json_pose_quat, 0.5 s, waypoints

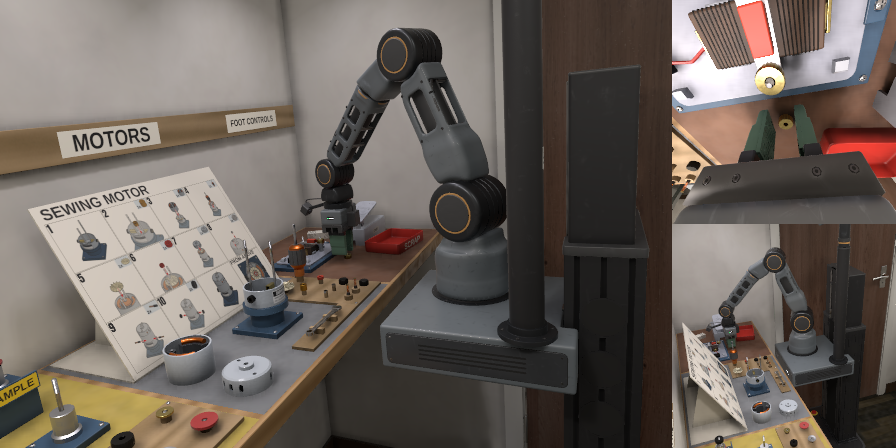R 403 -126 887, 0 0 -100, 3 -100 0, 27. Base. Camera -159 949 1230, 46 -86 -23, -89 -45 -10
{"arm": {"position": [0.403, -0.126, 0.887], "rotation": [0.002, 1.000, 0.016, 0.001], "gripper": 0.027}, "base": [0.000, 0.000, 0.000]}

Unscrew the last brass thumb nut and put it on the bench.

{"arm": {"position": [0.441, -0.122, 0.931], "rotation": [0.003, 0.992, -0.126, 0.002]}}
